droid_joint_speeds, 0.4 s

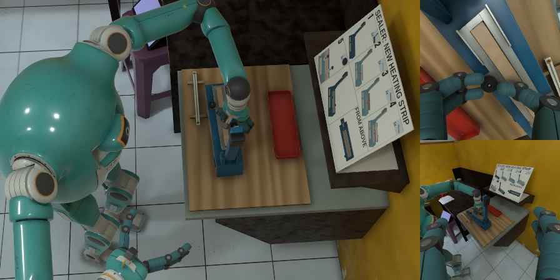R joints 51 72 20 97 131 -87 66, 412 -277 547, 24 93 -30, 97 -26 -4, 126, tips 0 -75 146, 12 74 147, -12 74 147. L joints 62 71 -55 111 -101 85 -139, 430 280 95, 0 0 -100, -98 20 0, 17, tips 0 18 129, 12 -16 131, -12 -16 131. Torso joints 463. Base. Camera 634 -633 1816, -14 43 -89, 94 34 2

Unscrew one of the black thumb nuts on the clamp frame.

[0.00, 0.00, 0.00, 0.00, 0.00, 0.00, 0.00, 0.00, 0.000, 0.000, 0.000, 0.000, 0.000, 0.000, 0.000, 0.000, 0.000, -0.08, -0.06, 0.13, -0.01, -0.04, 0.09, 2.07, 0.99, 0.000, -0.008, -0.003, 0.000, 0.007, -0.002, 0.000, 0.007, -0.002, 0.000, 0.000, 0.000, 0.000]
